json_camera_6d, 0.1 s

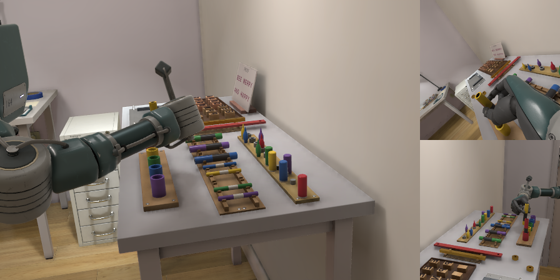R -128 -55 1025, -70 17 69, 63 -29 71, 5, tips 14 33 124, 16 60 125, 7 45 63, -10 43 56, -22 42 51. Base. Camera 1177, -7 -95 -30
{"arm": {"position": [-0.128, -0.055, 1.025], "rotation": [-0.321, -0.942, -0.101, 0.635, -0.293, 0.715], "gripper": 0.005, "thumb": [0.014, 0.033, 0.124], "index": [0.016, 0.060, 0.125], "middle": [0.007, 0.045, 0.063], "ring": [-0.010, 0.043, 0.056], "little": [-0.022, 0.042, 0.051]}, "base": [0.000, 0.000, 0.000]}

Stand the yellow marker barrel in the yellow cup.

{"arm": {"position": [-0.140, -0.050, 1.023], "rotation": [-0.261, -0.958, -0.115, 0.657, -0.264, 0.706], "gripper": 0.000, "thumb": [0.015, 0.042, 0.121], "index": [0.017, 0.051, 0.122], "middle": [0.007, 0.044, 0.063], "ring": [-0.010, 0.043, 0.056], "little": [-0.022, 0.042, 0.051]}, "base": [0.000, 0.000, 0.000]}
